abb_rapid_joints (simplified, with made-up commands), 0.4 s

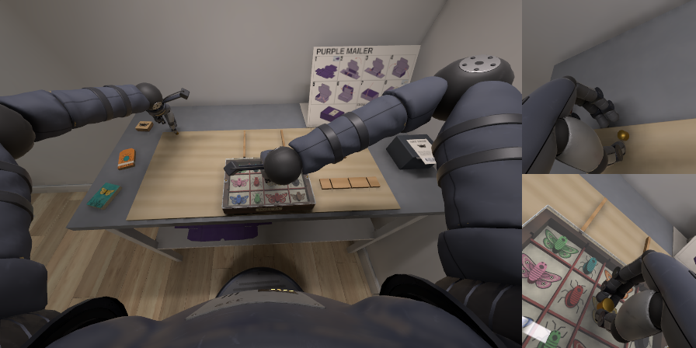R joints 101 25 -113 129 48 -82 113, 435 -44 70, 2 0 -100, 100 0 2, 6, tips 15 36 124, 23 56 125, 6 57 125, -10 43 56, -22 42 51. L joints 97 34 -122 64 72 -48 68, 727 321 46, 0 0 -100, -92 -39 0, 25, tips 15 -27 124, 23 -67 125, 6 -67 125, -10 -40 65, -21 -39 59. Torso joints 621. Base. Camera 123 -5 523, 58 -4 -81, -6 -100 0
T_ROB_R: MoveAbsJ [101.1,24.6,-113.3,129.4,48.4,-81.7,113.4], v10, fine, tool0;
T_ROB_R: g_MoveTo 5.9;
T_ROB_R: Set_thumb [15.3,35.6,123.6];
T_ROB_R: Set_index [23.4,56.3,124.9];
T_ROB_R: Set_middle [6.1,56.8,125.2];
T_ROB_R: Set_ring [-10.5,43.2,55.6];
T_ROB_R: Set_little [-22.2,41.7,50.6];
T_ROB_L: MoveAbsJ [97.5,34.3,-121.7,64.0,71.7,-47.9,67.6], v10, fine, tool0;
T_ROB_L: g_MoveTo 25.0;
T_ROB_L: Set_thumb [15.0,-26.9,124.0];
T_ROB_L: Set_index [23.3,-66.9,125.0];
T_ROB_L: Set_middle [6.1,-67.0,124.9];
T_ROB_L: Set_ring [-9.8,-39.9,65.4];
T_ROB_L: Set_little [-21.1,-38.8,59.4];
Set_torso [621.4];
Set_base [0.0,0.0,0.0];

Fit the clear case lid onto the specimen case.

T_ROB_R: MoveAbsJ [100.5,24.4,-113.6,129.3,47.7,-81.8,113.8], v20, fine, tool0;
T_ROB_R: g_MoveTo 0.0;
T_ROB_R: Set_thumb [16.5,47.0,119.8];
T_ROB_R: Set_index [22.1,50.7,122.7];
T_ROB_R: Set_middle [6.2,50.7,121.7];
T_ROB_R: Set_ring [-10.7,43.5,55.5];
T_ROB_R: Set_little [-21.8,41.7,50.5];
T_ROB_L: MoveAbsJ [97.5,34.3,-121.7,64.1,71.7,-47.9,67.7], v10, fine, tool0;
T_ROB_L: g_MoveTo 25.6;
T_ROB_L: Set_thumb [15.1,-25.9,124.1];
T_ROB_L: Set_index [23.3,-67.1,125.0];
T_ROB_L: Set_middle [6.1,-67.2,124.9];
T_ROB_L: Set_ring [-9.8,-39.9,64.8];
T_ROB_L: Set_little [-20.8,-38.8,59.4];
